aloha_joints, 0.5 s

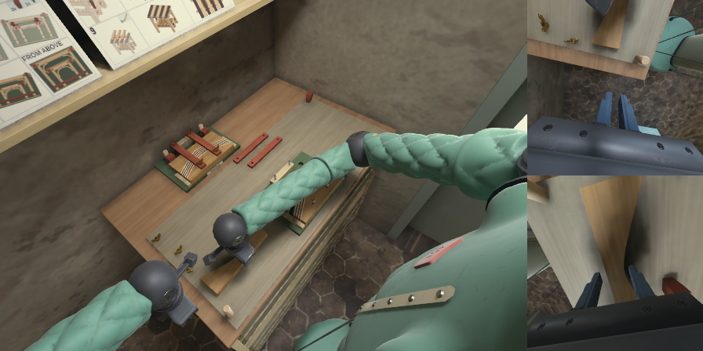R joints 48 20 -84 111 49 -96 -14, 520 108 53, 0 -1 -100, 98 19 0, 48. L joints 101 67 -133 139 67 -66 -6, 462 307 185, 0 0 -100, -99 -15 0, 13. Torso joints 901. Base. Camera 199 224 914, 48 -36 -80, -66 -75 -5
[1.769, 1.171, -2.316, 2.432, 1.166, -1.158, -0.102, 0.12, 0.829, 0.347, -1.458, 1.943, 0.857, -1.669, -0.240, 0.44, 0.901, 0.000, 0.000, 0.000]

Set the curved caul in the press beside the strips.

[1.769, 1.172, -2.316, 2.432, 1.166, -1.158, -0.102, 0.12, 0.811, 0.346, -1.473, 1.912, 0.832, -1.636, -0.254, 0.44, 0.901, 0.000, 0.000, 0.000]
